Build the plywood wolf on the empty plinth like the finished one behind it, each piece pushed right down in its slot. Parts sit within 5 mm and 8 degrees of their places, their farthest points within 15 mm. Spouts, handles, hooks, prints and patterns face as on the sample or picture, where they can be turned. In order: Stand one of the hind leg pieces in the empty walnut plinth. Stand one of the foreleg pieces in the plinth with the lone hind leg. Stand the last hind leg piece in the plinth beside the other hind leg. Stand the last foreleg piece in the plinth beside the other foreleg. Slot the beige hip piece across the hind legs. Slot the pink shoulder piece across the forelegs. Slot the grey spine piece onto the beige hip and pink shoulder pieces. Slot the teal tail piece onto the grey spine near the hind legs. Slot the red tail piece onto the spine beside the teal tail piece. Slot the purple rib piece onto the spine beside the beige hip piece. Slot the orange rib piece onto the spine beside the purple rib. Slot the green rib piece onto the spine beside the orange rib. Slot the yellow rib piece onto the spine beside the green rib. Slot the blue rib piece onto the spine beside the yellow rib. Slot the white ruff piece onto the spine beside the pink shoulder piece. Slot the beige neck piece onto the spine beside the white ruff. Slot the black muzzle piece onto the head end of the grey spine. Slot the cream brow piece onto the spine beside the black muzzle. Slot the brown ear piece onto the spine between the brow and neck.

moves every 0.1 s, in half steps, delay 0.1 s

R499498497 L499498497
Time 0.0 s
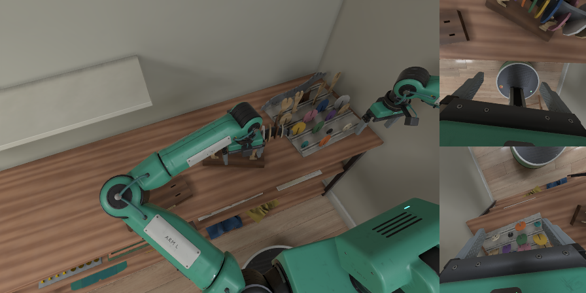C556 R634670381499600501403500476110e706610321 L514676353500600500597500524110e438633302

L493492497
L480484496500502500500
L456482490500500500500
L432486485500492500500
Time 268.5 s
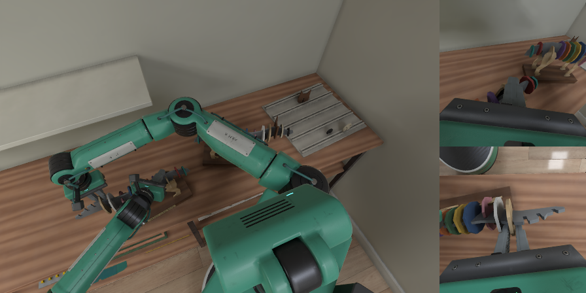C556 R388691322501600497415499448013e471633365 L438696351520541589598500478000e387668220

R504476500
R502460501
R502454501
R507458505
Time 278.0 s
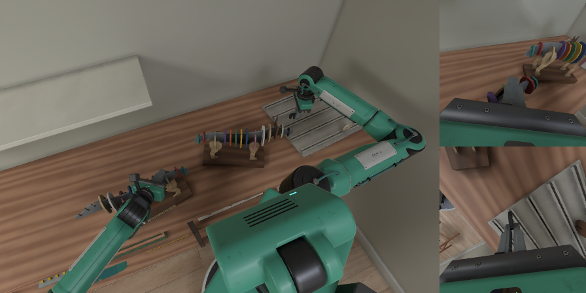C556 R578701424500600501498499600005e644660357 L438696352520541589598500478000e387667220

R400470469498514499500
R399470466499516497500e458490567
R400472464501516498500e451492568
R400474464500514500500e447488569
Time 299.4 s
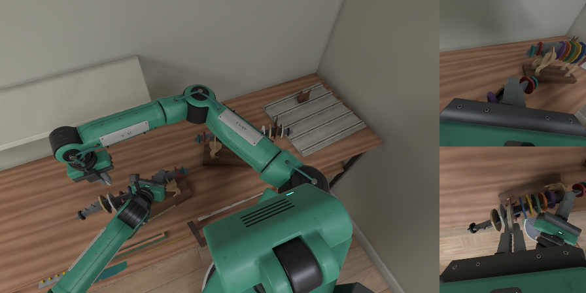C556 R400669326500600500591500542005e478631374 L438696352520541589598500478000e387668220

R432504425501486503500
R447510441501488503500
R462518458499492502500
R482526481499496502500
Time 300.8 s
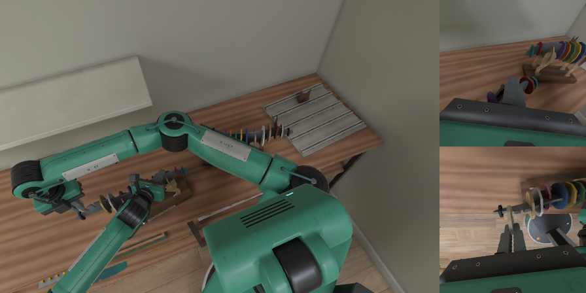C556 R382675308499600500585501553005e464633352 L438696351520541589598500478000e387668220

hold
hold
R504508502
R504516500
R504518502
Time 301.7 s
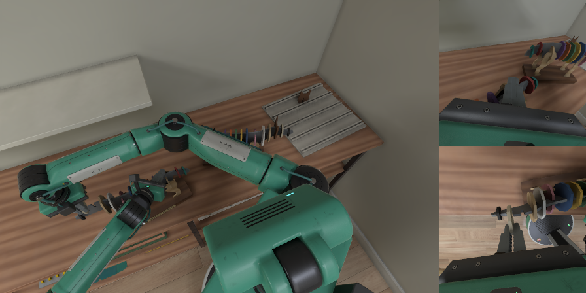C556 R383681308499600500585501553005e464636353 L438696351520541589598500478000e387668220

R504548502
R504544502
R504542502
R503526503
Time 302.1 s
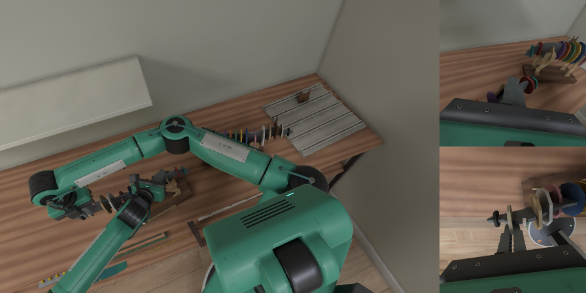C556 R383691308499600499585501553005e464642355 L438696351520541589598500478000e387668220

R504512502
hold
hold
R504506502500500500500
R504502502500500500510
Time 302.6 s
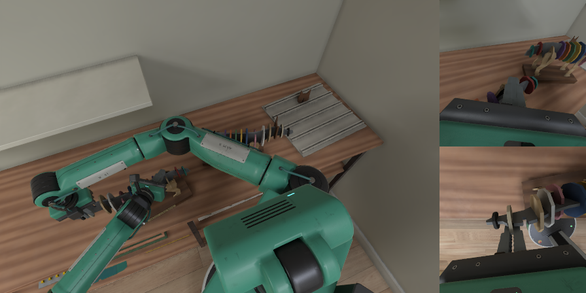C556 R383691308499600500585501553005e464642355 L438696351520541589598500478000e387668220

R504500502498500499507
R504494502
R504478502
R503460499
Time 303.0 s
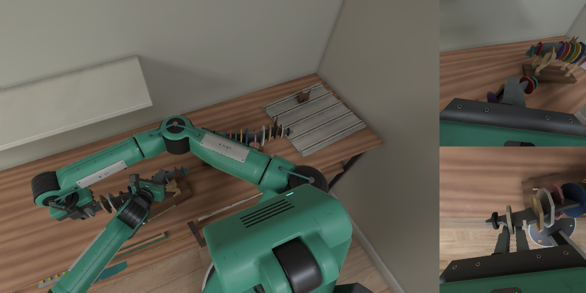C556 R383691308499600499585501553012e464642355 L438696351520541589598500478000e387668220

R503448499
R505448504
R514458517502504501500
R527472533500510500500
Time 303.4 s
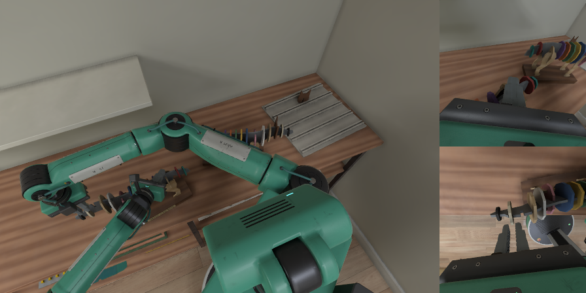C556 R383680308499600499585501553012e464637354 L438696351520541589598500478000e387668220

R545478554500514500500
R559482571500518500510
R568486581500522500500
R571490584500524500500
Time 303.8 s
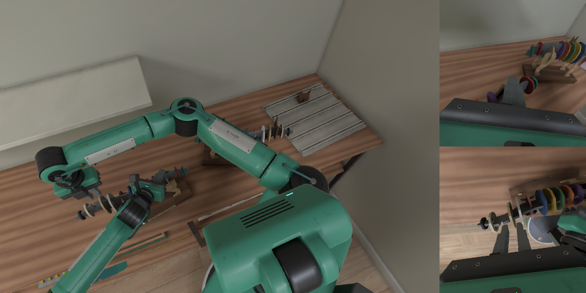C556 R395676323498600500592502540022e475634371 L438696351520541589598500478000e387668220

R573492583500524500500
R574494581501522498500
R575496580501522498500
R576498576499522497500
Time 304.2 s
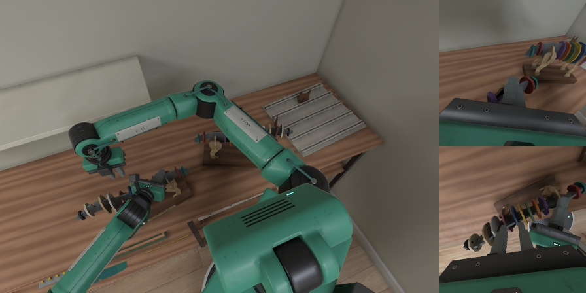C556 R408675339498600501597502526022e487633384 L438696351520541589598500478000e387668220

R579500575498522499500
R582504574498522499500
R582506572498522499500
R583506570499522497500
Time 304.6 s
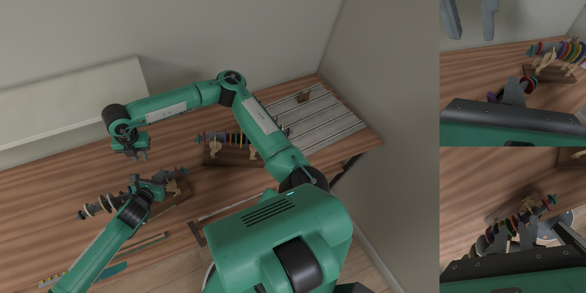C556 R426675356498600500600502509022e505635398 L438696352520541589598500478000e387668220

R584506568499522497500
R586508565498522499500
R586510565498522499500
R586510563498522499500
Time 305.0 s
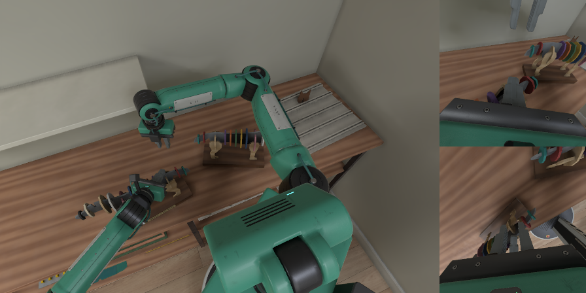C556 R444677371498600499600502492022e526638408 L438696352520541589598500478000e387667220

R584510562498520499500
R584510562498520499500
R586512563498522499500
R586514563498522499500e604508501
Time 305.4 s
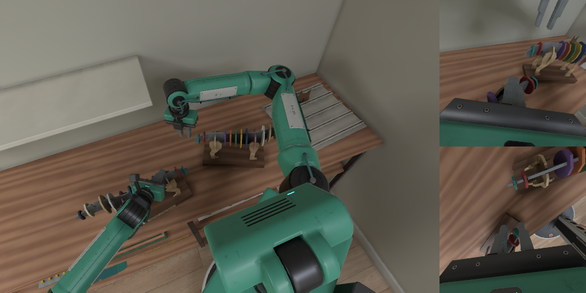C556 R462680385498600497597501476022e548642412 L438696352520541589598500478000e387667220

R585514560498522499500
R585514560500522500500
R585514560500522500500
R584516562500524500500
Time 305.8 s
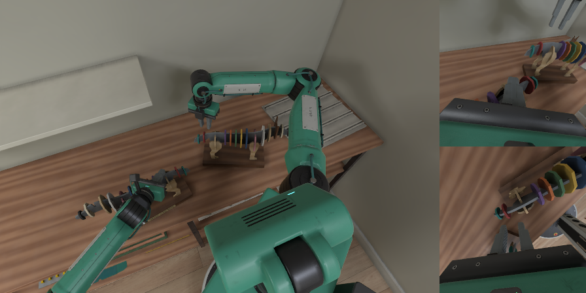C556 R481683399497600497592501460022e571644411 L438696352520541589598500478000e387667220

R584516562500524500500
R585516560501522498500
R585518560501522498500
R584518562501524498500
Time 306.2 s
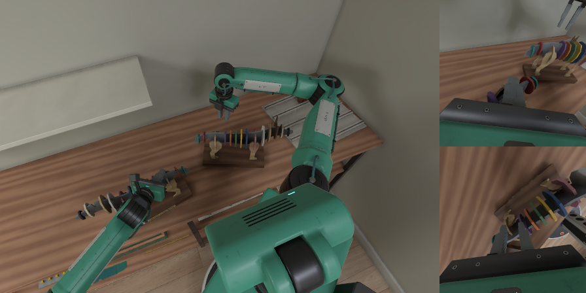C556 R500687413497600497583501445022e591648406 L438696352520542589598500478000e387667220

R584518562500524500500
R583520559500524500500
R585520560501524498500
R585518560503522499500
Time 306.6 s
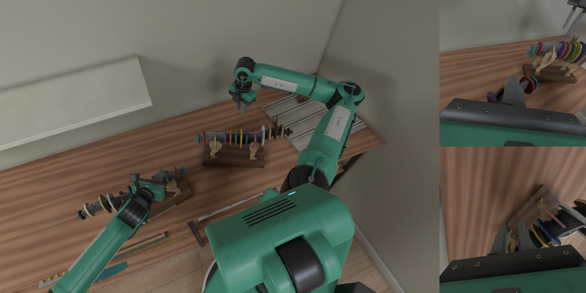C556 R519692427496600497572501430022e606649398 L438696352520542589598500478000e387667220

R585518560503522499500
R584518558501522498500
R585520560501520498500e529506478 Le500498504
R585518560503520499500e526508480
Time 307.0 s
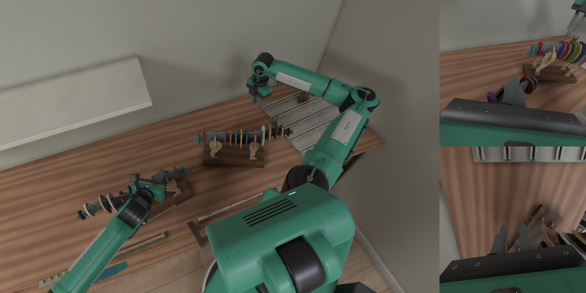C556 R537697440497600498559500419022e616649391 L438696352520542589598500478000e387667220

R587518561503520499500e521504481
R586520558501520498500e514500487
R586520558501520498500e510500491
R585518560503518499500e507498494
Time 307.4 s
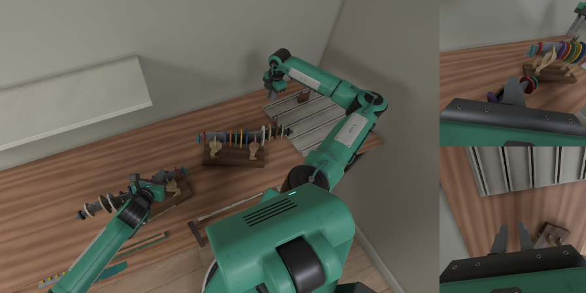C556 R556701454497600499546500411022e622650387 L438696352520542589598500478000e387667220

R587518561503518499500e501500498
R588518559502518496500e497500503
R588518559502518496500e490500509
R585518560503518499500e484498513
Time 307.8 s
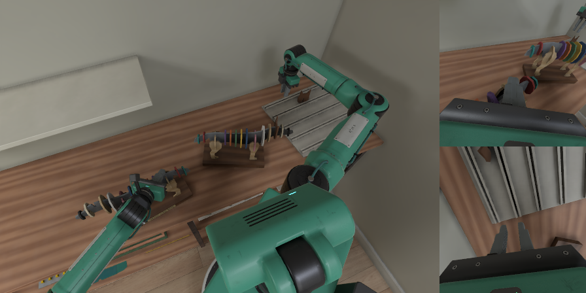C556 R575706467498600500534500406022e623650386 L438696352520542589598500478000e387667220

R585520560503516499500e480500517
R586520558502516496500
R582520557502516496500
R577520554501516498500
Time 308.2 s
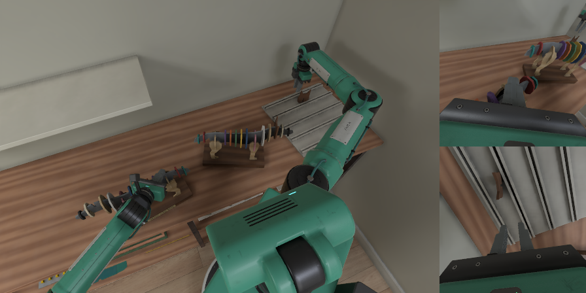C556 R594711481499600500521500402022e619650389 L438696352520542589598500478000e387667219

R562518544503512499500
R543516531503508497500
R524518515
R507520505
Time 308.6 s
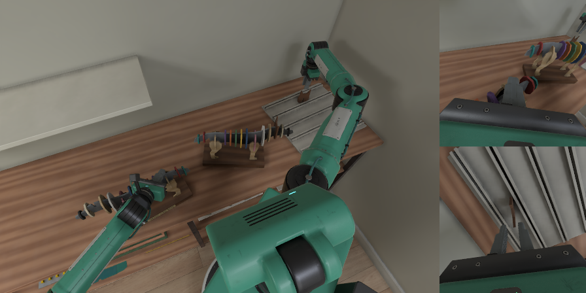C556 R606716489500600501513501401022e611650396 L438696352520542589598500478000e387667219

R501512498500500500500
hold
hold
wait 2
R497498497
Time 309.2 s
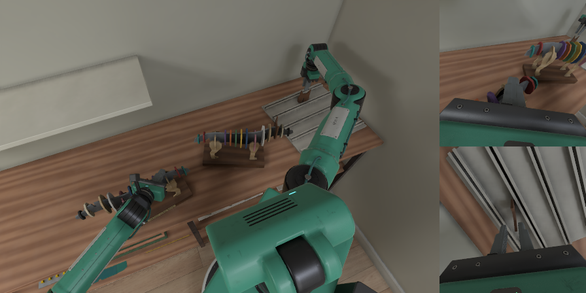C556 R607718490500600501513501401022e609651397 L438696352520541589598500478000e387667219

R495496496
R495496496
hold
hold
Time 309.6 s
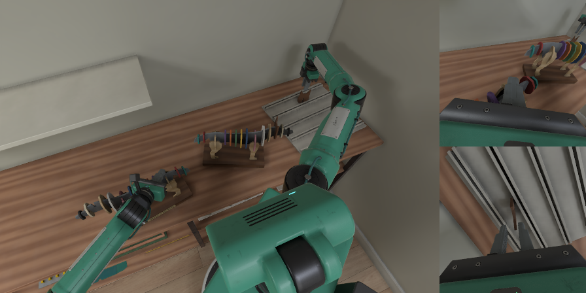C556 R606718489500600501513501401022e609651396 L438696352520541589598500478000e387667219

R500500496
R497516492
R495534491
R499548493
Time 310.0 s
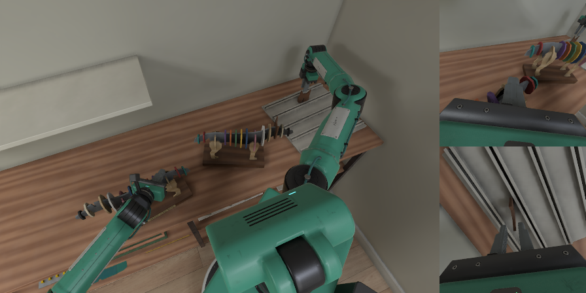C556 R605721489500600501513501401022e610651396 L438696352520541589598500478000e387667219

R500558496
R502552496
R502540496
R502520496
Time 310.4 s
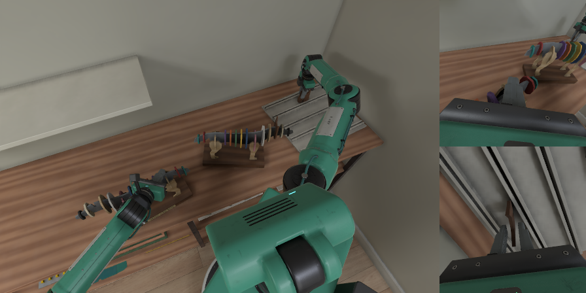C556 R605733488500600500513500401022e607652398 L438696352520541589598500478000e387667219

hold
R499498497
R499498497500502500478
hold
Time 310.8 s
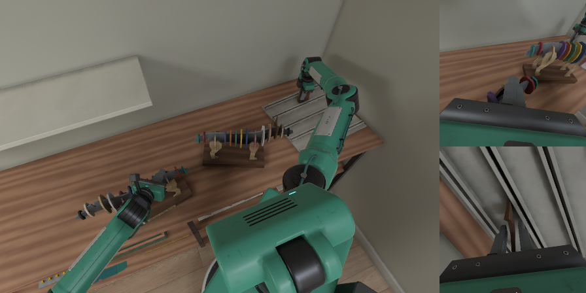C556 R605735488500600501513501401022e606653398 L438696352520541589598500478000e387667219

hold
hold
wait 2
R499476497
R495454496500498500500
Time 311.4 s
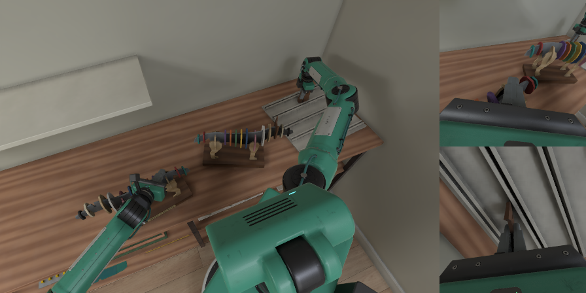C556 R605735488500600500512500401005e606653398 L438696352520541589598500478000e387667219

R487432490500496500500
R470418483500494500500
R449414476500490500500
R433422467500486500500
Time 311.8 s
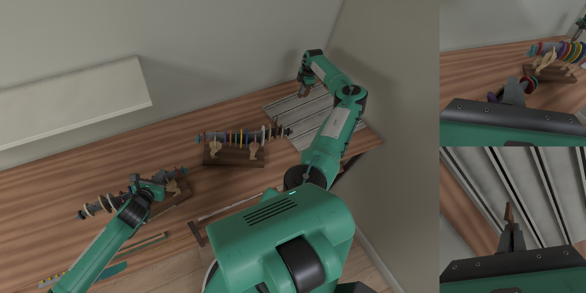C556 R602722487500600501515501401005e612650395 L438696352520541589598500478000e387667219

R421436462500482500500e519504486 Le500500504
R413448459500480500500
R408460456498480499500
R407468454498480499500
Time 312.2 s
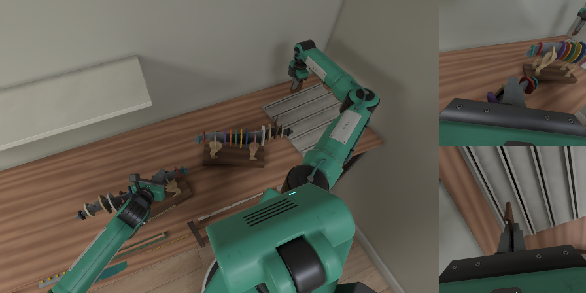C556 R585707479501600502527501404005e617650391 L438696352520541589598500478000e387667219

R405472453499480502500
R404472450499480502500
R405472449500480500500
R405472449500480500500
